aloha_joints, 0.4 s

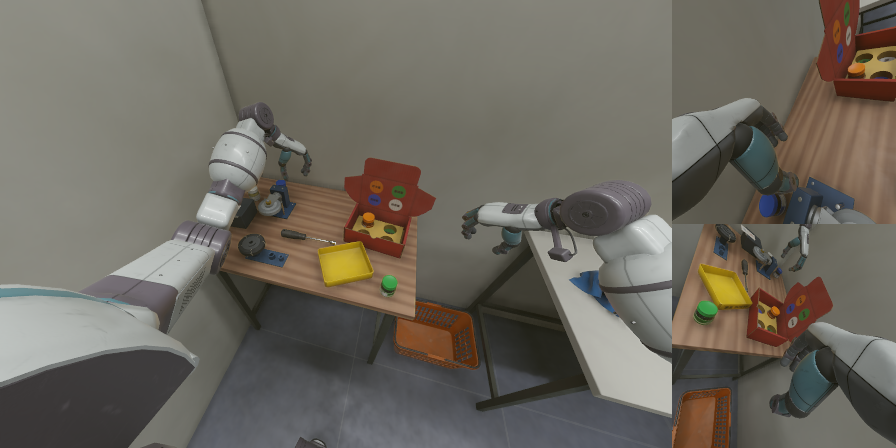R joints 52 48 -35 114 64 -73 -22, 661 -200 206, 22 -12 -97, 47 88 0, 56, tips 22 20 153, 30 96 155, 6 97 154. L joints 57 32 -3 70 49 -90 -41, 806 478 170, -6 6 -100, -80 59 8, 62, tips 21 -17 153, 30 -99 155, 5 -100 155. Torso joints 542. Base. Head 22 46. Camera 138 30 681, 65 26 -72, 37 -93 0
[0.988, 0.561, -0.044, 1.217, 0.856, -1.578, -0.721, 0.52, 0.021, -0.017, 0.153, 0.030, -0.099, 0.155, 0.005, -0.100, 0.155, 0.904, 0.843, -0.608, 1.993, 1.111, -1.272, -0.386, 0.47, 0.022, 0.020, 0.153, 0.030, 0.096, 0.155, 0.006, 0.097, 0.154, 0.542, 0.000, 0.000, 0.000, 0.383, 0.799]

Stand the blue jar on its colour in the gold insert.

[1.139, 0.577, -0.061, 0.828, 0.825, -1.432, -0.870, 0.52, 0.021, -0.017, 0.153, 0.030, -0.099, 0.155, 0.005, -0.099, 0.155, 0.904, 0.842, -0.607, 1.993, 1.112, -1.272, -0.386, 0.47, 0.022, 0.020, 0.153, 0.030, 0.097, 0.155, 0.006, 0.097, 0.154, 0.542, 0.000, 0.000, 0.000, 0.382, 0.799]
